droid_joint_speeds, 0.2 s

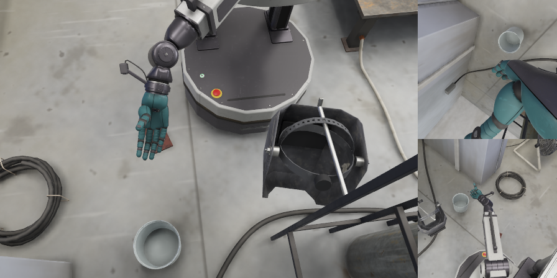R joints 46 78 16 55 -29 107, 587 -428 708, 96 -24 16, 12 -16 -98, 93, tips 15 -25 115, 21 118 110, 4 120 113, -13 121 110, -29 115 88. Torso joints 390. Camera 900 -301 1433, -39 6 -92, 12 99 1

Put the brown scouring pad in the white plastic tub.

[0.31, -0.05, 0.009, -0.48, -0.72, 0.83, 0.00, 0.000, 0.000, 0.000, 0.000, 0.000, 0.000, 0.000, 0.000, 0.000, 0.000, 0.000, 0.000, 0.000, 0.000, 0.000, 0.000]
